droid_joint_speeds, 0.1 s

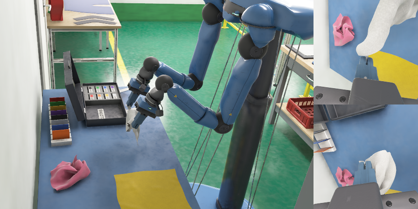R joints -21 5 120 -8 -102 108, 497 -88 198, 41 1 -91, -91 0 -41, 2. L joints -13 4 125 -6 -99 -80, 513 142 226, 50 0 -87, -87 0 -50, 2. Torso joints 745. Base. Camera 792 1448 1102, -23 -83 -50, -97 23 8

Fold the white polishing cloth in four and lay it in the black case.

[0.08, 0.05, 0.22, -0.10, 0.22, -0.14, 0.97, 0.00, 0.11, 0.07, -0.05, 0.17, -0.04, 0.97, 0.000, 0.000, 0.000, 0.00]
